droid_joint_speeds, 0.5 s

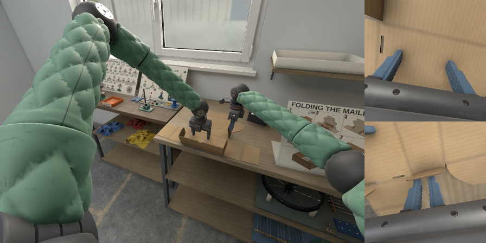R joints 80 -7 -77 52 -106 93 137, 904 272 826, -1 4 -100, 99 17 0, 14. L joints -52 140 20 105 95 -36 61, 798 404 777, 26 4 -97, 16 -99 0, 79. Torso joints 544. Base. Camera 134 58 1325, 69 50 -52, 58 -81 0

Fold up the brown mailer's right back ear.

[-0.11, -0.06, 0.05, -0.08, 0.03, -0.22, -0.04, 0.88, 0.00, 0.00, 0.00, 0.00, 0.00, 0.00, 0.00, 0.28, 0.001, 0.000, 0.000, 0.000]
